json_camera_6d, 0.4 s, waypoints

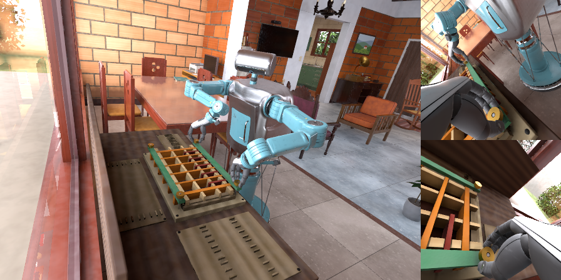R -76 0 1266, -13 91 40, -98 -18 9, 23, tips 15 28 124, 24 65 125, 6 66 125. L 113 169 940, -13 91 40, 36 42 -83, 23, tips 16 -28 125, 24 -65 126, 6 -66 125. Base. Camera 586, 13 -91 -40
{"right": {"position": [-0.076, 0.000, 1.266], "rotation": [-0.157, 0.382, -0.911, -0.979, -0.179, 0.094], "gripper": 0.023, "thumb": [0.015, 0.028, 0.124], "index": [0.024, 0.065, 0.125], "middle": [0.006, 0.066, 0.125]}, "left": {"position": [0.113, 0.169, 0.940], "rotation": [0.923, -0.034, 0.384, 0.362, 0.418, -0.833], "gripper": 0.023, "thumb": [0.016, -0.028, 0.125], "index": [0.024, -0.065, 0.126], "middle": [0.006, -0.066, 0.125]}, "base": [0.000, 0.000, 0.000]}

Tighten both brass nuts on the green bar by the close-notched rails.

{"right": {"position": [-0.076, 0.000, 1.265], "rotation": [-0.742, 0.176, -0.647, -0.658, -0.377, 0.652], "gripper": 0.008, "thumb": [0.017, 0.037, 0.122], "index": [0.023, 0.062, 0.124], "middle": [0.006, 0.062, 0.124]}, "left": {"position": [0.111, 0.169, 0.939], "rotation": [0.941, 0.238, -0.240, -0.313, 0.344, -0.885], "gripper": 0.008, "thumb": [0.013, -0.037, 0.122], "index": [0.023, -0.059, 0.124], "middle": [0.006, -0.061, 0.124]}, "base": [0.000, 0.000, 0.000]}
